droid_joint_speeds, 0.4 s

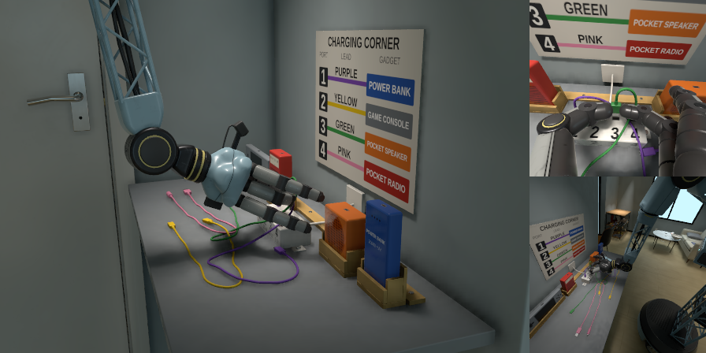R joints -53 67 -11 108 -161 58 -81, 701 491 85, 83 39 -41, 43 -90 0, 9, tips 0 -20 159, 30 94 176, 0 13 161, -30 94 177. Torso joints 632. Camera 773 -483 393, -11 96 -27, 99 11 -2

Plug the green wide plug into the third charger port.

[0.00, 0.04, 0.00, -0.03, 0.01, -0.02, -0.01, 1.00, 0.000, 0.000, 0.000, 0.000, 0.000, 0.000, 0.000, 0.000, 0.000, 0.000, 0.000, 0.000, 0.000]
